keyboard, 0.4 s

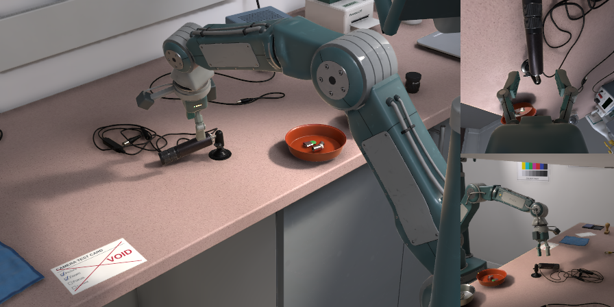R -92 700 1317, 0 94 34, -34 -32 89, 49. Camera 1747, -2 50 86, 100 4 0

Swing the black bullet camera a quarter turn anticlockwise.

> d10 f27 w11
